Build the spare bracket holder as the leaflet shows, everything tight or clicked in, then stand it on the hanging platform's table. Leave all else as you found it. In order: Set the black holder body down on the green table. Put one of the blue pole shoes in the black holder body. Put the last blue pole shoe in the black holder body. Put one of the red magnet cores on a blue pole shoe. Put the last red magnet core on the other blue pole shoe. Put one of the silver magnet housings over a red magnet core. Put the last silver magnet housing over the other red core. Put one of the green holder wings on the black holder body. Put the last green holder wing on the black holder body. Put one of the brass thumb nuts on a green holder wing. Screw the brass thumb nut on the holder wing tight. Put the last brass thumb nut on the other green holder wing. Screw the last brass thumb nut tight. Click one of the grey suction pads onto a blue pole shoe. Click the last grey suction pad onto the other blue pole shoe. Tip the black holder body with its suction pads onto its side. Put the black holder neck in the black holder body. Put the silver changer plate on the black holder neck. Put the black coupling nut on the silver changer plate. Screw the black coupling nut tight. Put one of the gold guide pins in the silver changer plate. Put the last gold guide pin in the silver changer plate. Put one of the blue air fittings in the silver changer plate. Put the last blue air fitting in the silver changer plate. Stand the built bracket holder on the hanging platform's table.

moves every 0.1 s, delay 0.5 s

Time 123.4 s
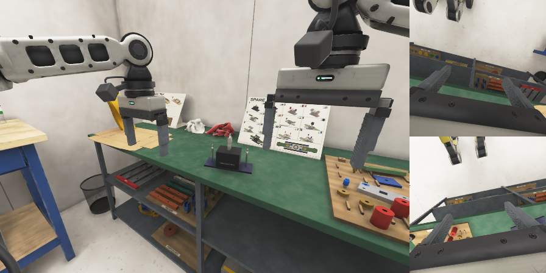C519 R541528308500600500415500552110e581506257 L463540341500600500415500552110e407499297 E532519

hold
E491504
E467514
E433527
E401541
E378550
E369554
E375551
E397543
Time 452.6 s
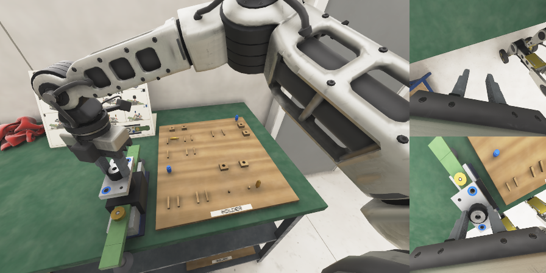C540 R446580309500600500595500470040e516506310 L376573249500600499595499469036e380540181 E480540

R500499500
R501491500
R501481500
R511476501
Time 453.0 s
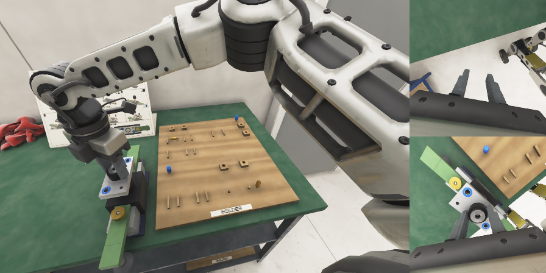C540 R446579309500600500593500463052e515505309 L376573249500600499595499469036e380540181 E480540

R525476502500501500500
R539490504500503500500
R549508506500503500500
R554517506499503500500
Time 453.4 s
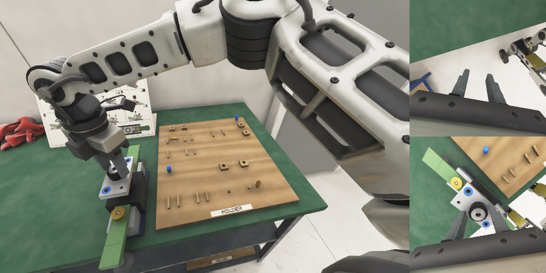C540 R446575309500600500593500463048e516504309 L376573249500600499595499469036e380540181 E480540

R555518505499503500500e547496508
R555518505500503499500
R554518506500503499500
R554519506500504500500
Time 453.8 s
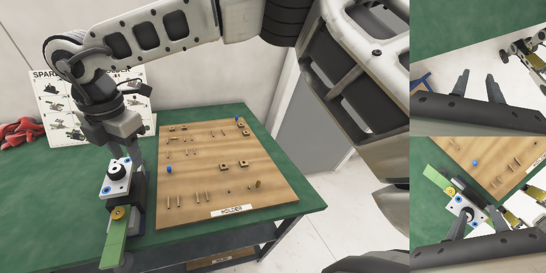C540 R462571311499600501592501460048e532498313 L376573249501600499595499469036e380540181 E480540

R555518506500504500500
R555518505500503499500
R554518505500503499500e555525494
R554518506500503499500e561538491
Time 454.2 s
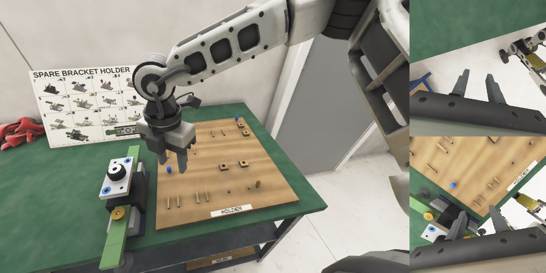C540 R486580313499600500589501455048e553497316 L376573249501600499595499469036e380540181 E480540

R555518506500503499500e560541483
R553518505500503499500e556538475
R549517505500503500500e547534470
R539513505500503499500e534527474
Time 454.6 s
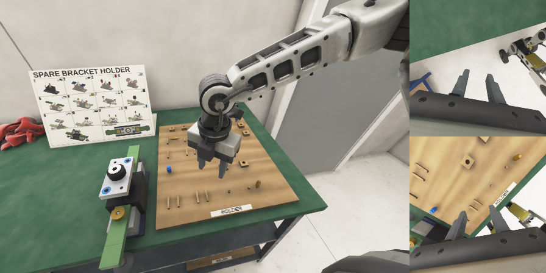C540 R513589316499600500587501450048e577504314 L376573249501600499595499469036e380540181 E480540

R527509503500502499500e523518480
R514504502
hold
R500500500
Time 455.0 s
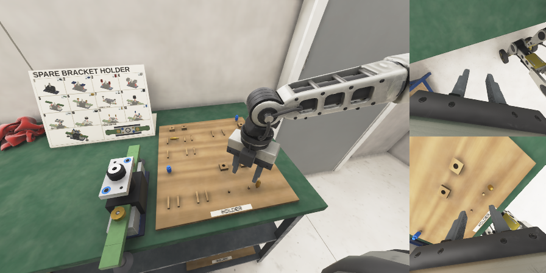C540 R533595318499600500585501447048e602521304 L376573249501600499595499469036e380540181 E480540

hold
R500501500500500500479
R500505500
R500512501
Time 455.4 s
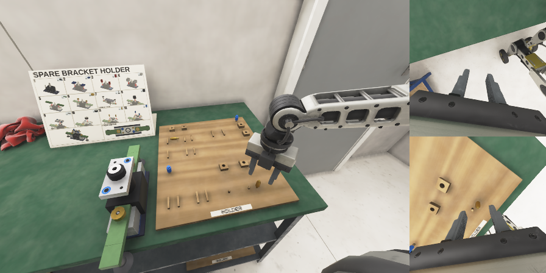C540 R541598319499600500584501445048e608526298 L376573249500600499595499469036e380540181 E480540

R500516501
R500518500
R500516500
R500514500
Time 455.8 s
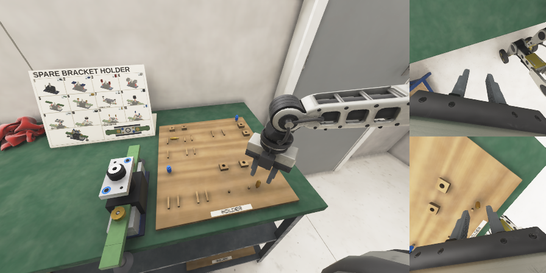C540 R541600319499600500584501445027e608526298 L376573249500600499595499469036e380540181 E480540

R500509500
hold
hold
R500499500500500500473
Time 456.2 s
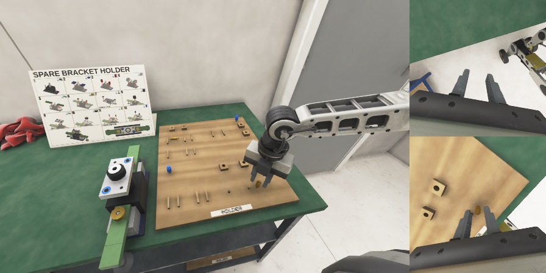C540 R541607319500600500584500445027e607528300 L376573249500600499595499469036e380540181 E480540

hold
R500500500
hold
hold
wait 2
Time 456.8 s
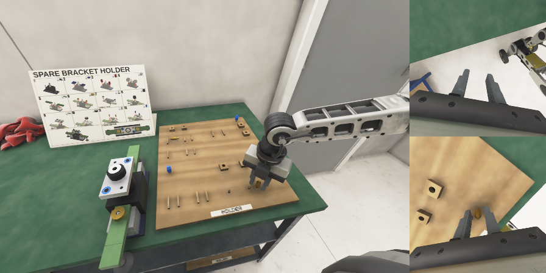C540 R541608319500600500584500445027e606528300 L376573249500600499595499469036e380540181 E480540

R500493500
R500486500
R500483500
R500484500
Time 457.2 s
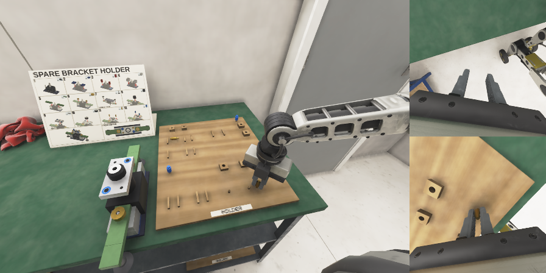C540 R541608319499600500584501445011e606528300 L376573249500600499595499469036e380540181 E480540

R500490500
hold
hold
hold
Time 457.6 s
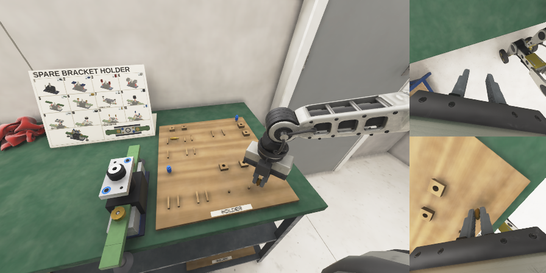C540 R541603319499600500584501445011e607528299 L376573249500600499595499469036e380540181 E480540

B500500508
B500500525
R499499500 L500500499 B500500542
R498499500 B500500552
L499500499 B500500553
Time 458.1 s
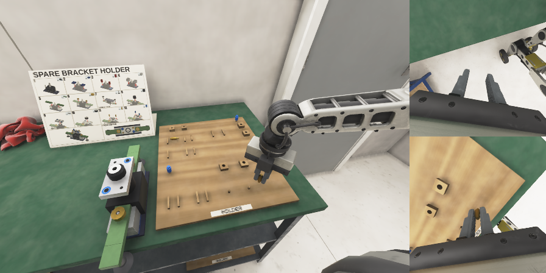C540 R541601319500600500584500445011e608527299 L376573249500600499595499469036e380540181 E480540

B500500546
L500500500 B500500531
B500500513
R501500500 L501500501
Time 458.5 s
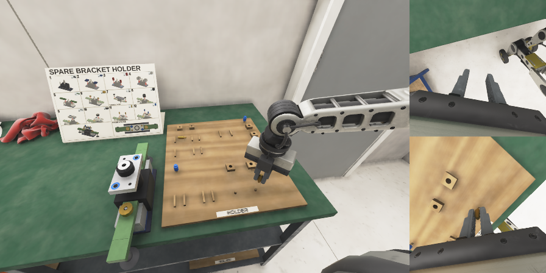C540 R541601319500600500584500445011e607527299 L376573249500600499595499469036e380540180 E480540

hold
R501500500
hold
R500500500
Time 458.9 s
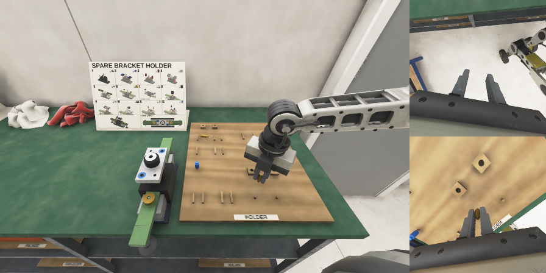C540 R541601319500600500584500445011e607527299 L376573249501600500595499469036e380540180 E480540

hold
hold
R489495501500499500500
R476490503500497500500
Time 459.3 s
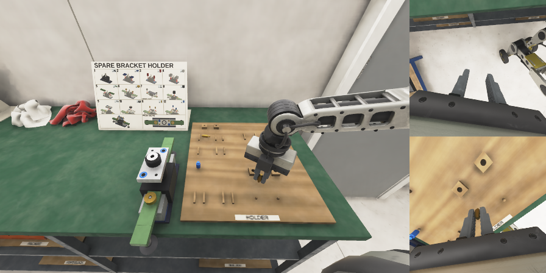C540 R541601319500600500584500445011e608527299 L376573249500600499595499469036e380540181 E480540

R461485505500496500500
R450480506500494500500
R445478506500493500500e449482532
R444477506500494500500e448481526
R443477507500494501500e447482520
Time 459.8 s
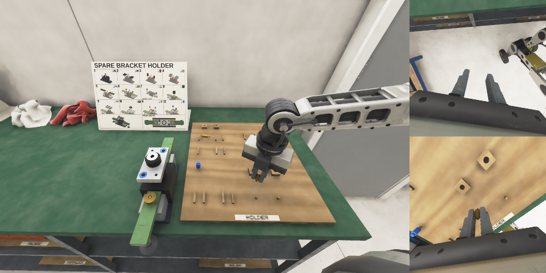C540 R536599320500600500585500447011e603525303 L376573249500600499595499469036e380540180 E480540

R443477507500494501500e447487516
R443477507500493500500e447490512
R444477506500493500500e446491507
R443477506500494501500
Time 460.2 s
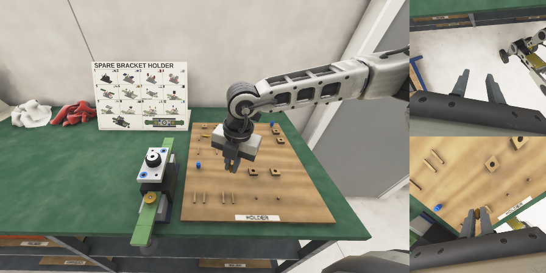C540 R509588323500600500590500456011e582517316 L376573249500600499595499469036e380540181 E480540

R444478507501494501500
R449481506501494500500
R456487505500495500500
R473501504500497501500
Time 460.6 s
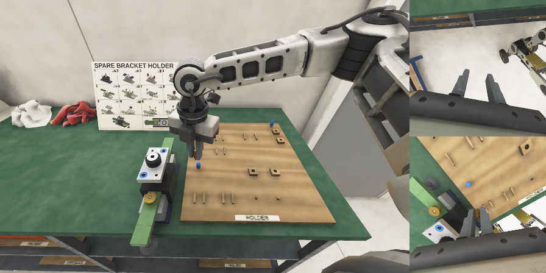C540 R484578325500600500594499465011e558512321 L376573249500600499595499469036e380540180 E480540

R490513502
R499512501
hold
hold
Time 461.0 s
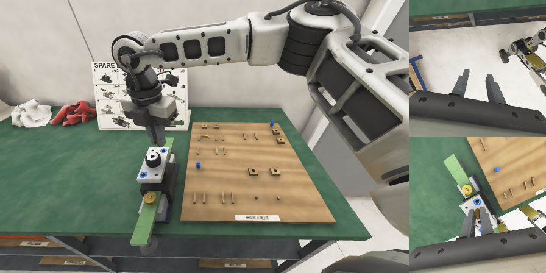C540 R463571328501600499596499473011e536511320 L376573249500600499595499469036e380540181 E480540

hold
R501503503
R501506505
R501505504500500499500
